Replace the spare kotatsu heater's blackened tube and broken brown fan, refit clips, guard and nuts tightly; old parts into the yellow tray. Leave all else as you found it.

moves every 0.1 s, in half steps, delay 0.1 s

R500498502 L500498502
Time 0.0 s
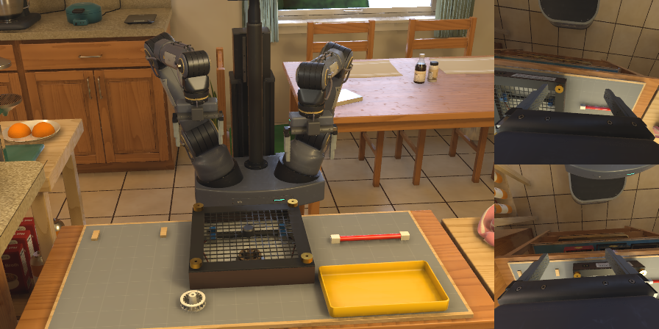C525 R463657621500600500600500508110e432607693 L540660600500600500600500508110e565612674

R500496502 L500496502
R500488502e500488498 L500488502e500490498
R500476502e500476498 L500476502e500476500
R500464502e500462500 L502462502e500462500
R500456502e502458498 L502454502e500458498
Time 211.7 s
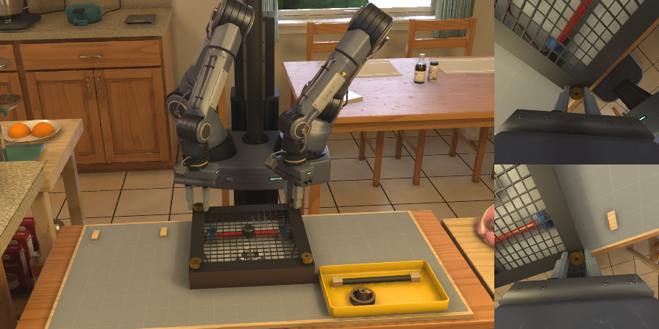C525 R464688583500600500403500523031e490570627 L528688586500600500439500579026e576573610

R500500502
R498500502500492500500 L498500502500492500500
R498500502500454500500 L498500502500454500500
R500500502500410500500 L498498502500412500500
R498500502500388500500 L500498502500388500500
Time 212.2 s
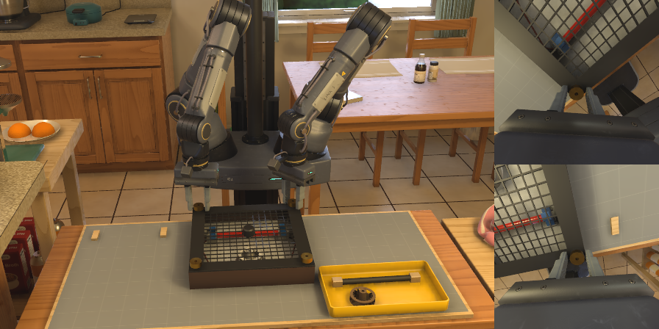C525 R464688583500600500400500510035e488569627 L528688586500600500430500571036e575572611

R498498502500384500500 L500498500500384500500e467482514
R498498502500384500500 L500500502500384500500
R500498502500386500500 L498498502500386500500
R500498502500384500500 L500498502500384500500
R500498502500386500500 L500498500500388500500
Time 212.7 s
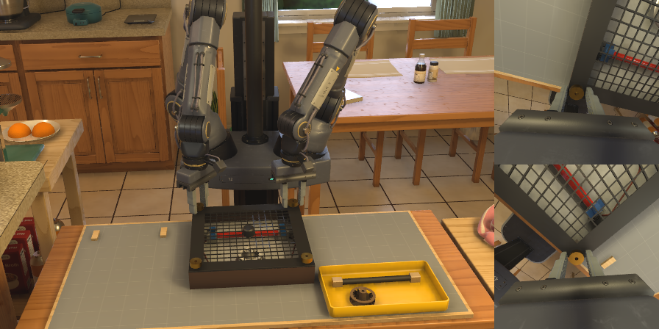C525 R464688583500600500450500414035e473564625 L528688586500600500406500466036e567568614

R498500502500386500500 L500500502500386500500
R500500502500386500500 L500500502500386500500
R500498502500386500500 L500498502500386500500
R500498502500386500500 L500498502500386500500
R500498502502384500500 L500498502502384500500e457490515
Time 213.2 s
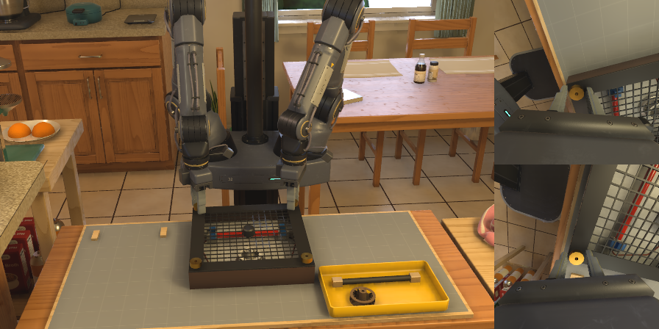C525 R464688583500600499550500413035e460562624 L528688586499600500481500402036e560565617

R500500502502384500500 L498500502502386500500
R498500500500386500500 L498500502500388498500
R500498502500386498500 L500500502500386498500
R500498502500384500500 L500498502500384500500
R500498502500386500500 L500498502500386500500
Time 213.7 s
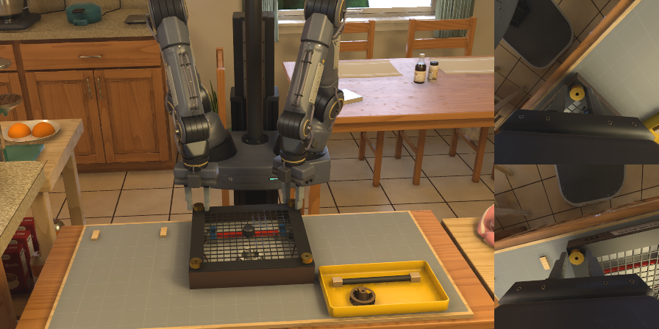C525 R464688583500600500600500499035e448563622 L528688586500600500575500434036e549563621

R500500502500384500500 L502500502500386500500
R500498502500386500500 L500500502500386500500
R500498502500384500500 L500498502500386500500
R500498502500384500500 L500498502500386500500
R500500500500386500500 L500498502500386500500
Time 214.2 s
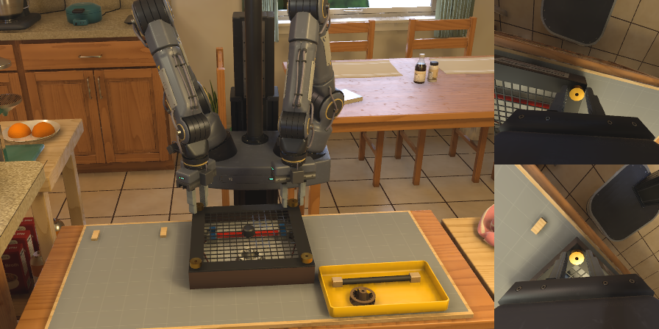C525 R464688583500600500550500587035e439565621 L528688586500600500595500531036e538562625

R500500502500386500500 L500500502500388500500
R500500502500384500500 L500500502500386500500
R500498502500384500500 L502500502500386500500
R500498502500386500500 L502498502500386500500e441516518
R502498502500384500500 L502498502500386500500
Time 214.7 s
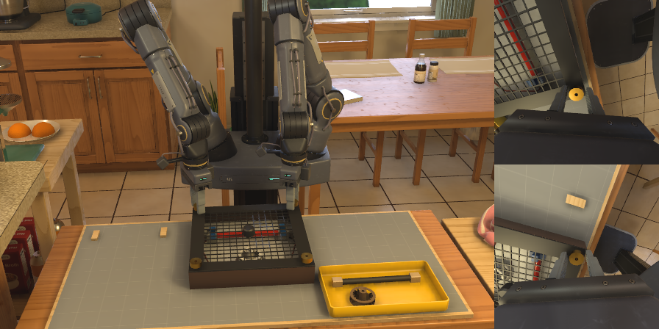C525 R464688583500600500450500587035e431568619 L528688586500600500521500598036e526564630

R502500502500384500500 L500500502500386500500
R502500502500390500500 L500500502500384500500
R500500502500430500500 L500500502500384500500
R500498502500472500500 L502498502500384500500
L502500502500388500500
